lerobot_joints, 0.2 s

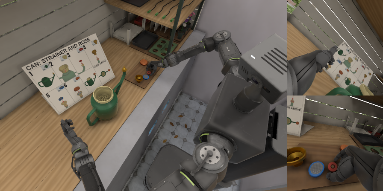R joints 88 70 -118 110 29 -36 114, 536 -296 25, 21 41 -89, 89 -45 0, 26, tips 13 13 105, 13 65 105, 5 37 62, -9 33 55, -18 33 50. L joints 68 68 -96 90 69 27 101, 604 281 154, 39 -92 0, -92 -39 0, 0, tips 54 -81 66, 20 -68 88, 4 -71 93, -11 -66 89, -26 -58 76. Torso joints 786. Base. Camera 220 442 834, 24 -54 -81, -85 -51 9
{"right_j1.pos": 88.2, "right_j2.pos": 69.6, "right_j3.pos": -117.9, "right_j4.pos": 109.9, "right_j5.pos": 29.0, "right_j6.pos": -35.7, "right_j7.pos": 114.1, "right_grip.pos": 32, "right_thumb_x.pos": 12.8, "right_thumb_y.pos": 12.9, "right_thumb_z.pos": 104.6, "right_index_x.pos": 12.8, "right_index_y.pos": 65.4, "right_index_z.pos": 105.2, "right_middle_x.pos": 5.5, "right_middle_y.pos": 36.8, "right_middle_z.pos": 62.1, "right_ring_x.pos": -8.6, "right_ring_y.pos": 33.5, "right_ring_z.pos": 55.1, "right_little_x.pos": -18.0, "right_little_y.pos": 32.6, "right_little_z.pos": 50.2, "left_j1.pos": 67.6, "left_j2.pos": 68.5, "left_j3.pos": -96.1, "left_j4.pos": 90.3, "left_j5.pos": 69.0, "left_j6.pos": 27.3, "left_j7.pos": 100.7, "left_grip.pos": 0, "left_thumb_x.pos": 54.2, "left_thumb_y.pos": -80.7, "left_thumb_z.pos": 66.4, "left_index_x.pos": 19.7, "left_index_y.pos": -68.0, "left_index_z.pos": 88.4, "left_middle_x.pos": 4.1, "left_middle_y.pos": -70.6, "left_middle_z.pos": 93.3, "left_ring_x.pos": -11.1, "left_ring_y.pos": -66.0, "left_ring_z.pos": 88.9, "left_little_x.pos": -26.2, "left_little_y.pos": -58.0, "left_little_z.pos": 76.3, "t1.pos": 786.2, "forward.pos": 0.0, "left.pos": 0.0, "turn_left.pos": 0.0}

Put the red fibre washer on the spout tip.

{"right_j1.pos": 88.3, "right_j2.pos": 69.5, "right_j3.pos": -117.9, "right_j4.pos": 109.8, "right_j5.pos": 29.0, "right_j6.pos": -35.7, "right_j7.pos": 114.1, "right_grip.pos": 15, "right_thumb_x.pos": 12.8, "right_thumb_y.pos": 23.9, "right_thumb_z.pos": 104.6, "right_index_x.pos": 12.8, "right_index_y.pos": 54.4, "right_index_z.pos": 105.2, "right_middle_x.pos": 5.5, "right_middle_y.pos": 36.1, "right_middle_z.pos": 61.8, "right_ring_x.pos": -8.7, "right_ring_y.pos": 33.5, "right_ring_z.pos": 55.2, "right_little_x.pos": -17.7, "right_little_y.pos": 32.5, "right_little_z.pos": 50.2, "left_j1.pos": 67.6, "left_j2.pos": 68.4, "left_j3.pos": -96.1, "left_j4.pos": 90.2, "left_j5.pos": 69.0, "left_j6.pos": 27.3, "left_j7.pos": 100.7, "left_grip.pos": 0, "left_thumb_x.pos": 54.3, "left_thumb_y.pos": -80.6, "left_thumb_z.pos": 66.4, "left_index_x.pos": 19.7, "left_index_y.pos": -67.9, "left_index_z.pos": 88.3, "left_middle_x.pos": 4.1, "left_middle_y.pos": -71.0, "left_middle_z.pos": 92.9, "left_ring_x.pos": -11.0, "left_ring_y.pos": -66.5, "left_ring_z.pos": 89.3, "left_little_x.pos": -26.2, "left_little_y.pos": -58.1, "left_little_z.pos": 76.3, "t1.pos": 786.2, "forward.pos": 0.0, "left.pos": -0.1, "turn_left.pos": 0.0}
